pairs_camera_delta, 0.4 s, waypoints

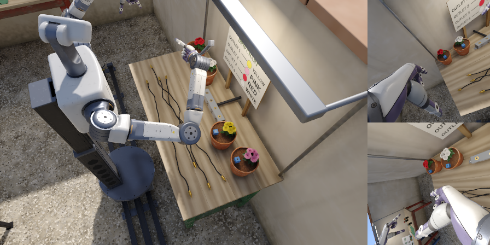R -11 -402 1205, -69 -66 30, 39 2 92, 72, tips 15 -12 123, 15 106 124, 6 43 75, -10 40 66, -21 39 60. L -299 -640 1327, 0 50 86, -91 35 -21, 72, tips 15 12 123, 16 -106 124, 6 -44 74, -10 -40 66, -21 -39 60. Base. Camera 1285, 0 -50 -86

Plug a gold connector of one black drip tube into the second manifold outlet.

R: position x=+78 y=+44 z=-53 rotation rx=+14.4 ry=-38.7 rz=+42.2 thumb thumb_x=+0 thumb_y=+0 thumb_z=+0 index index_x=+0 index_y=+0 index_z=+0 middle middle_x=+0 middle_y=+0 middle_z=+0 ring ring_x=+0 ring_y=+0 ring_z=+0 little little_x=+0 little_y=+0 little_z=+1 | L: position x=+0 y=+0 z=+0 rotation rx=+0.1 ry=+0.0 rz=+0.0 grip=-1 thumb thumb_x=+0 thumb_y=+0 thumb_z=+0 index index_x=+0 index_y=+0 index_z=+0 middle middle_x=+0 middle_y=+0 middle_z=+1 ring ring_x=+0 ring_y=+0 ring_z=+0 little little_x=+0 little_y=+0 little_z=+1 | base forward=+0 left=+0 turn_left=+0.0
